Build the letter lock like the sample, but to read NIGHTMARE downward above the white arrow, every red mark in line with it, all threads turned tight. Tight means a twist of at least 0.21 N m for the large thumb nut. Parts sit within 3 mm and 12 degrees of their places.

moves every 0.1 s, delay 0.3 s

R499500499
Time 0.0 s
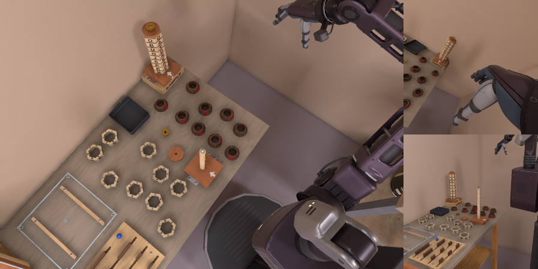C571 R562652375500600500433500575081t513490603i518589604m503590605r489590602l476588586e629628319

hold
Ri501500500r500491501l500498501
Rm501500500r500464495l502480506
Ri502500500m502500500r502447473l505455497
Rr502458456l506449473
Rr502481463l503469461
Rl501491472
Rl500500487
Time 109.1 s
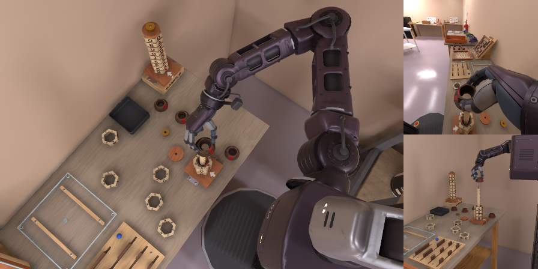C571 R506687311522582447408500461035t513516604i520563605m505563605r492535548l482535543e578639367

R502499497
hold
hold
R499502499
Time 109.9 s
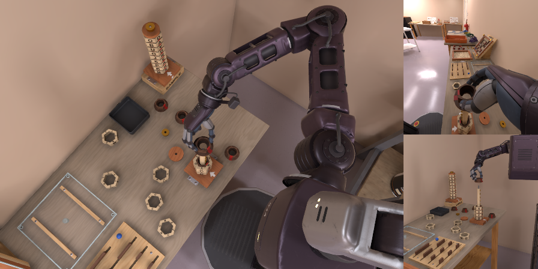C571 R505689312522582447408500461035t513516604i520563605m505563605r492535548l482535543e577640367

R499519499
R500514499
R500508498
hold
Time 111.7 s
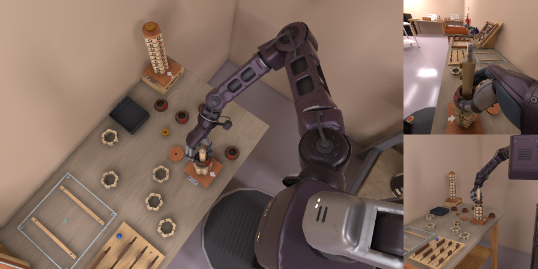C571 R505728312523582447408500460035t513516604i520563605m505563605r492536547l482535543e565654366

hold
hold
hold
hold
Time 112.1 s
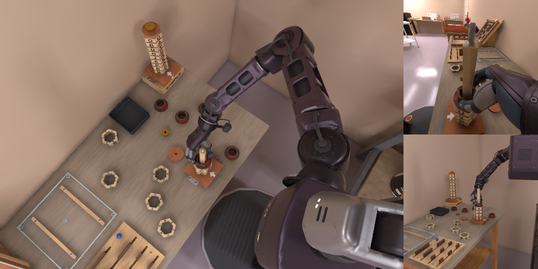C571 R505731312523582447408500460035t513516604i520563605m505563605r492536547l482535543e564656366

R500499499
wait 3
Rt501509499i500496500m499496499
R500499501t501500500i500499500m500499500
R496493509t500498500i500502500m500502500
R491487519501500500500t500496500i500504500m500504500
R482487528503502501500t499494500i500507500m500507500r500500501l500500501
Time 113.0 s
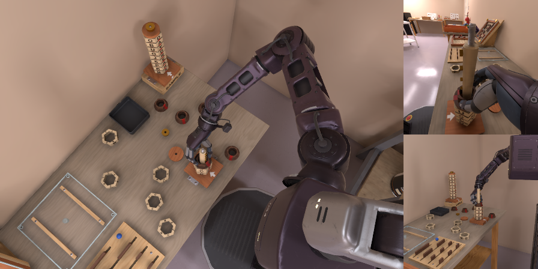C571 R505731312523582447408500460036t513515604i521564605m505563605r492536547l482535543e564656366

R475493532504505502500i500505500r500497503l500499503
R472502530506507502500t500486500i499514500m500514500r500498505l500499502
R473509526507508502500t500488500r500499503l501499504
R477512520506507502500r500500502
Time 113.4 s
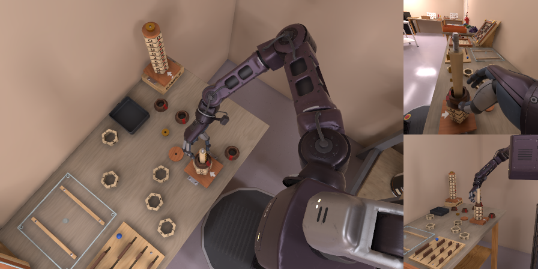C571 R501727320521583448408500462047t513510604i521569605m505569605r492536547l482535544e564654366

R482511515505506502500r500500502l500499503
R490506508l500499502
R496502502r500500502l500500502
Rr500500502
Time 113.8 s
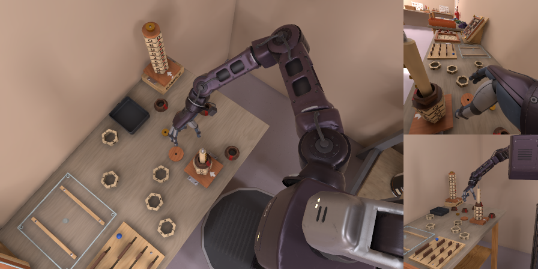C571 R490730330514587453404500471071t513498605i520582606m505581605r492534552l482533548e559655366

hold
Rr500500501
Rr500500501 B503499505
B511496518
B521492537
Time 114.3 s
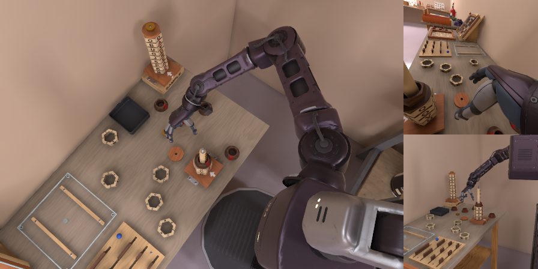C571 R489731332513588454404500473072t513497604i520582606m505581605r492534555l482533550e558656365

B531489554
B536487563
B536487562
B532488555
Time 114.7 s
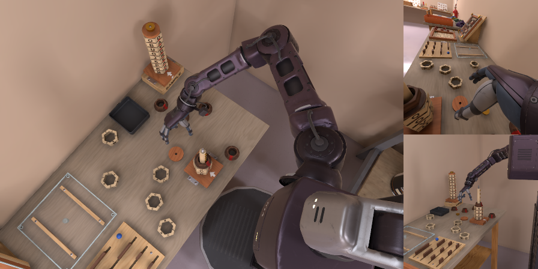C571 R480731330515588456406499466072t513497604i520582606m505581605r492534555l482533550e542656369

B523492539
B511496520
hold
hold
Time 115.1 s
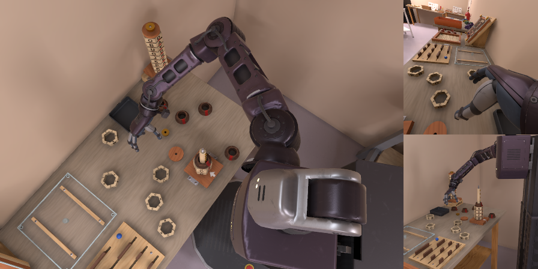C571 R454732324523588459413500451072t513497604i520582606m505581605r492534555l482533550e512655373

hold
hold
hold
hold
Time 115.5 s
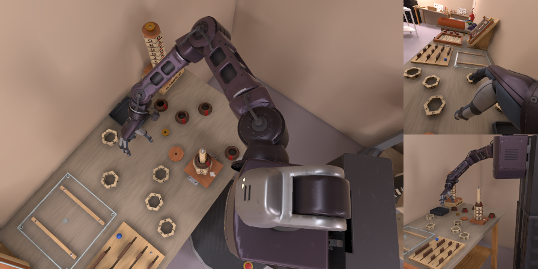C571 R453731322524588459414500449072t513497604i520582606m505581605r492534555l482533550e511655373

hold
hold
R487505505503504502500
R473512512506507503500
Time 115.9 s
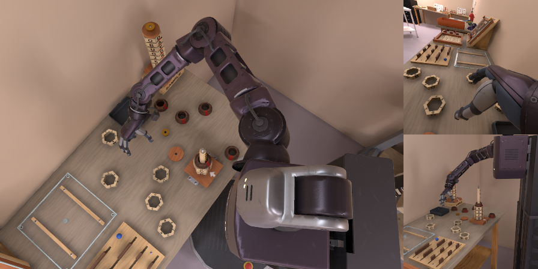C571 R452731323524588459414500449072t513497604i520582606m505581605r492534555l482533550e511656373

R460518519509511504500
R457521521510512504500
R454522522511513505500
R454523521511513505500
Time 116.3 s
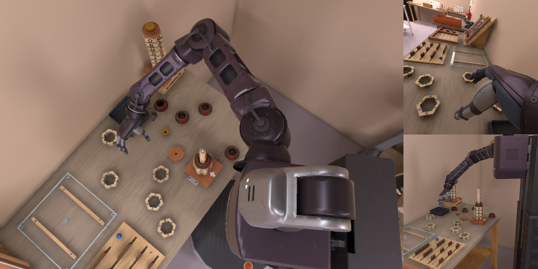C571 R445734326519591462411500455072t513497604i520582606m505581605r492534555l482533550e506657370

R455524520511513504500
R460525518510511503500
R470526513508509502500
R482525508505506502500
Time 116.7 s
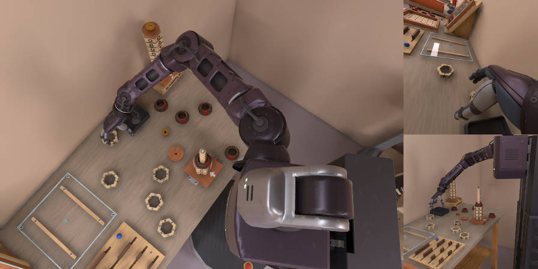C571 R427743335509596472405500470072t513497604i520582606m505581605r492534555l482533550e495662362

R492516504
R498507501502501501500
hold
hold
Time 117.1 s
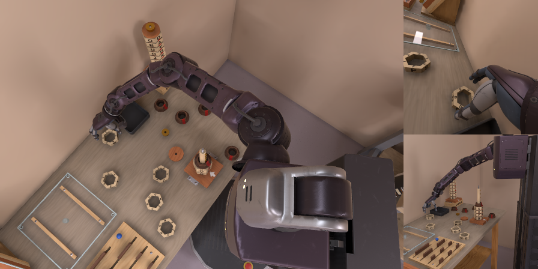C571 R416753340504598480402500481072t513497604i520582606m505581605r492534555l482533550e489671353

hold
hold
hold
hold
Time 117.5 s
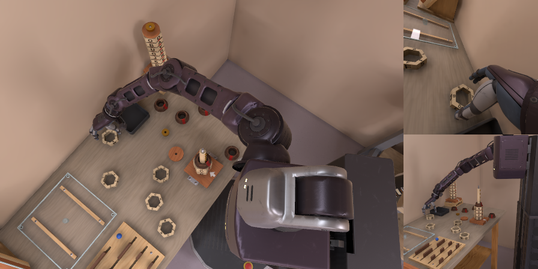C571 R416754341504598481402500481072t513497604i520582606m505581605r492534555l482533550e489671353

hold
R500509499
R500518499500499500500t500505500i500496500m500495500
R501520499
R501514499t500504500i500496500
R501507499t500503500i500499500
Rt500508500i500496500m500496499r500500499l500500499
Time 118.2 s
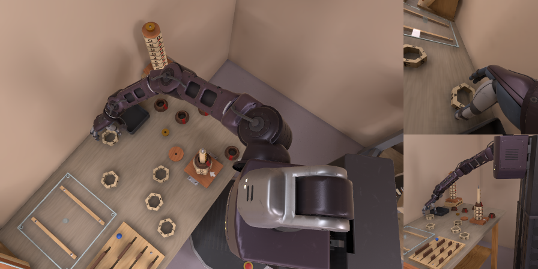C571 R416759341504598481402500480067t513500605i520579606m505579605r492534555l482533550e489677348

Rt500503500i500499500m500498500r500501500l501500500
Rt500504500i500496500m500495500r500500501
Rt500499500i500496500m500500501r500500501
hold
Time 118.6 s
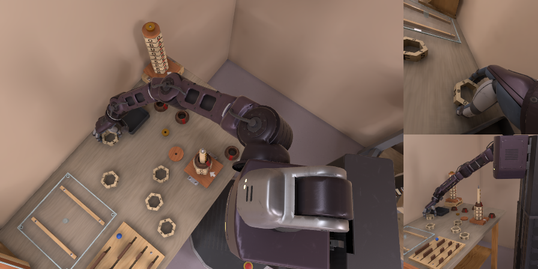C571 R416762341504598481402500480059t513504605i520577606m505576605r492534555l482533550e488679346

Rt500504500i500501500m500498500
Rt500511500i500498500m500495499r500500498l500500499
Rt501517499i500495500m500492499l500500498
R501496499i500493500m500492499r500500497
R501483499t501515499i500492500m500491499l500500498
R505469499500501500500r500500498l500500498
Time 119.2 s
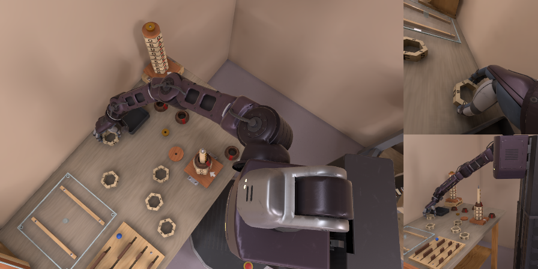C571 R416762341504598481402500480054t513507605i520574605m505574605r492534555l483533550e488679346

R519464501500503500500i499492500r500500498l500500498
R536467501500504500500r500500498l500500498
R549475502499506500500
R555483502499507500500r500500498l500501498e514450524
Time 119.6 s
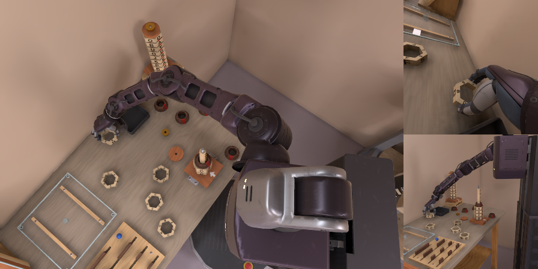C571 R417754341504598482402500481053t513507605i520573605m505573605r492534552l482533547e490668356

R557490503500508499500e519464520
R558495503500508499500e529479521
R558498503500508499500r500501498l500501498e540493523
R557500503500508500500e546502522
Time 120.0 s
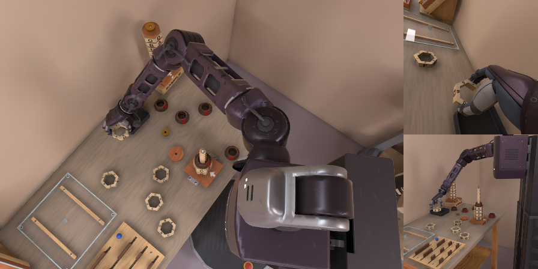C571 R435746342501598481401499489053t513507605i520573605m505573605r492533550l482534545e496648367

R557502503500508499500e552507520
R556503503500507499500e554510516
R552504503500507500500r499501499e554510512
R546503503500506500500e547506508
